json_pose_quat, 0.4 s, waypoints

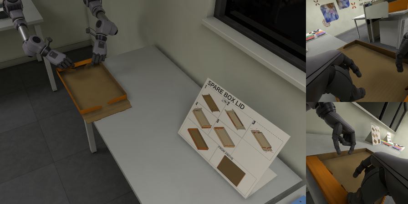R 178 -69 805, 4 41 -91, 86 44 24, 22, tips 16 20 125, 23 71 126, 5 44 74, -11 40 66, -27 38 59. L 238 58 823, -5 -36 -93, -94 33 -8, 13, tips 15 -27 124, 22 -67 125, 5 -43 74, -11 -40 66, -27 -38 60. Camera 1669 -353 1786, -66 37 -66, 49 87 0
{"right": {"position": [0.178, -0.069, 0.805], "rotation": [0.089, -0.490, -0.845, -0.193], "gripper": 0.022, "thumb": [0.016, 0.020, 0.125], "index": [0.023, 0.071, 0.126], "middle": [0.005, 0.044, 0.074], "ring": [-0.011, 0.040, 0.066], "little": [-0.027, 0.038, 0.059]}, "left": {"position": [0.238, 0.058, 0.823], "rotation": [0.124, 0.564, -0.805, 0.134], "gripper": 0.013, "thumb": [0.015, -0.027, 0.124], "index": [0.022, -0.067, 0.125], "middle": [0.005, -0.043, 0.074], "ring": [-0.011, -0.040, 0.066], "little": [-0.027, -0.038, 0.060]}}

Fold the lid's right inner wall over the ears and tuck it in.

{"right": {"position": [0.177, -0.069, 0.800], "rotation": [0.090, -0.488, -0.847, -0.192], "gripper": 0.033, "thumb": [0.011, 0.010, 0.125], "index": [0.023, 0.072, 0.125], "middle": [0.005, 0.044, 0.075], "ring": [-0.011, 0.041, 0.066], "little": [-0.027, 0.038, 0.060]}, "left": {"position": [0.169, 0.062, 0.816], "rotation": [0.140, 0.620, -0.764, 0.115], "gripper": 0.014, "index": [0.023, -0.067, 0.125], "middle": [0.005, -0.043, 0.075], "ring": [-0.011, -0.039, 0.066]}}
